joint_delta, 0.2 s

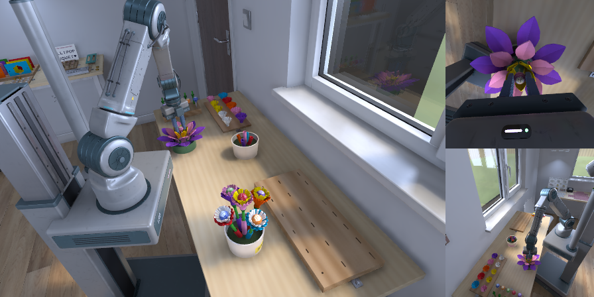R joints -54 36 28 116 -33 35 159, 176 438 77, 4 0 -100, 81 58 3, 24. Torso joints 518. Base. Camera 410 -601 704, -4 81 -59, 100 -1 -9

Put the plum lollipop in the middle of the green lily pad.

R480502474500514486488497 T501 B500500500
